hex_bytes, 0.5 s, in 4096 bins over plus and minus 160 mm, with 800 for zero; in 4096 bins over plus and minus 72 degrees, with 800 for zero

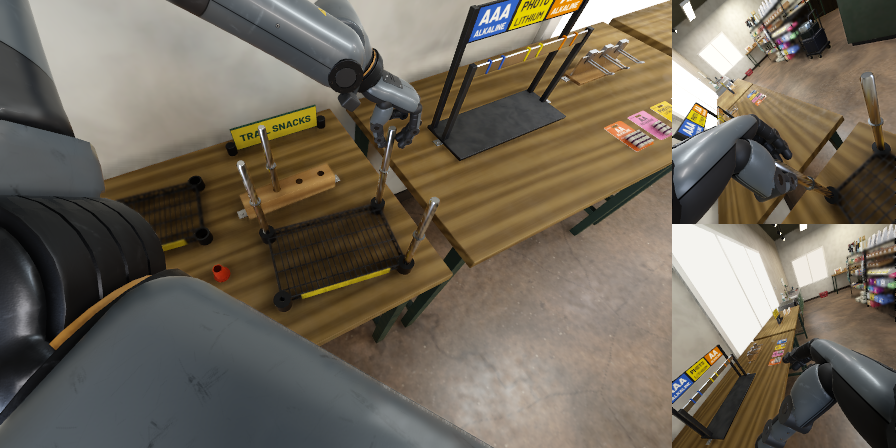R 500 231 134, -26 53 81, 95 0 30, 96, tips 17 -13 122, 29 106 123, 6 107 125, -18 107 121. L 107 404 440, 2 100 1, -99 2 -17, 20, tips 17 -29 124, 25 -65 125, 6 -65 124, -13 -40 66. Base. Camera 642, 0 85 53, 100 0 0

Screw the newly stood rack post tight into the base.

8008008008008008000008008008008008008008008008008008008008038027FF7F7802579CCF800800800800800800800800800800800800800800800
